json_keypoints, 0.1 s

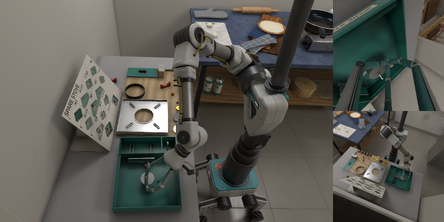R 556 252 65, 61 31 -73, 65 34 68, 5, tips 0 -6 197, 9 3 199, -10 4 199. Base. Camera 553 634 963, -9 -66 -75, -100 9 4
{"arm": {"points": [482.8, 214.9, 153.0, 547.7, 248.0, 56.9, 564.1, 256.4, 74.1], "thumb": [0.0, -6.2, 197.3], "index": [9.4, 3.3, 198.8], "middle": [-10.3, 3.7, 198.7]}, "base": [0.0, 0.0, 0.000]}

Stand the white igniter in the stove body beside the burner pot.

{"arm": {"points": [482.7, 215.0, 148.4, 547.6, 248.1, 52.2, 564.0, 256.6, 69.6], "thumb": [0.0, -7.2, 197.3], "index": [10.4, 4.3, 198.8], "middle": [-10.3, 4.7, 198.7]}, "base": [0.0, -0.1, 0.000]}
